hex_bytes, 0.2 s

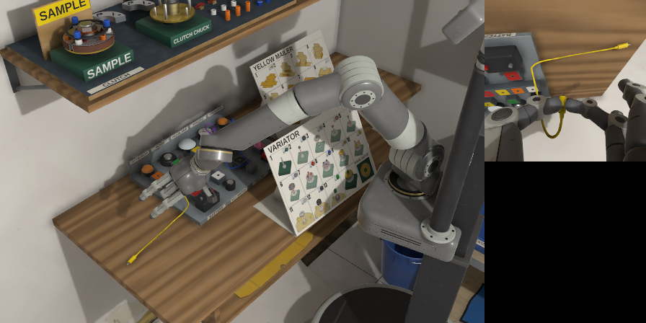R -209 1099 1223, -49 82 30, -69 -15 -71, 3, tips 0 -18 160, 30 94 176, 0 9 160, -30 95 176. Base. Camera 2116, -1 63 78, 100 1 0

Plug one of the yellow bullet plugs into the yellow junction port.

61363F873818804763FFF800800800800800800800800800800800800800800800
